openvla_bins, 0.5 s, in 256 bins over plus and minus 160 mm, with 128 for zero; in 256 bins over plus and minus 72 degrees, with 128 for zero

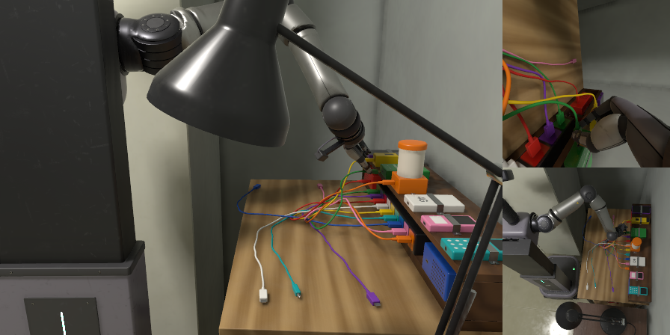R 281 2 1004, 61 76 22, 0 -27 96, 3, tips 14 28 104, 13 49 106, 6 38 53, -8 36 48. Base. Camera 392, -1 -96 -28

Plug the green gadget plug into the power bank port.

134 129 128 128 127 128 0 128 128 128 128 128 128 128 128 128 128 128 128 128 128 128
